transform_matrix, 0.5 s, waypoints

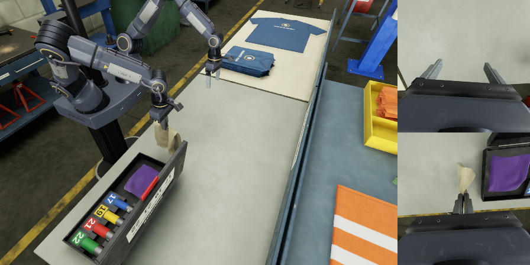R 489 -139 187, 0 0 -100, 0 -100 0, 3. L 521 291 163, 4 -12 -99, -4 -99 12, 101. Base. Camera 926 -667 855, -32 61 -73, 89 45 -1
right matrix: 1.000 0.004 -0.002 0.489 0.004 -1.000 -0.004 -0.139 -0.003 0.004 -1.000 0.187; gripper: 0.003
left matrix: 0.998 -0.041 0.038 0.521 -0.037 -0.992 -0.120 0.291 0.043 0.119 -0.992 0.163; gripper: 0.101
base: 0.000 0.000 0.000

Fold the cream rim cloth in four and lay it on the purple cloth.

right matrix: 1.000 0.004 -0.002 0.489 0.004 -1.000 -0.004 -0.139 -0.002 0.004 -1.000 0.188; gripper: 0.000
left matrix: 0.998 -0.041 0.038 0.521 -0.037 -0.992 -0.121 0.291 0.043 0.119 -0.992 0.163
